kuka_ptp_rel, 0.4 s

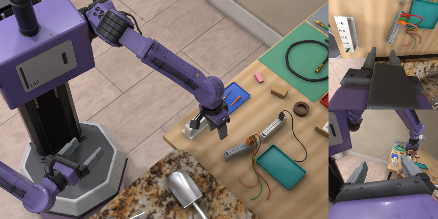R joints 131 28 28 94 70 -93 63, 463 -44 256, -36 93 -9, 86 37 35, 94. L joints 136 -15 -32 90 55 -55 70, 583 369 132, 20 11 -97, 98 5 21, 41. Torso joints 732. Camera 1248 -275 1701, -45 29 -84, 56 83 -1

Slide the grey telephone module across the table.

R: PTP_REL {A1 0.12, A2 0.02, A3 0.05, A4 -0.02, A5 0.02, A6 -0.04, A7 0.18}
L: PTP_REL {A1 -9.15, A2 2.72, A3 3.55, A4 -16.83, A5 -17.64, A6 -7.01, A7 13.80}
SET_torso({t1 -1.3})
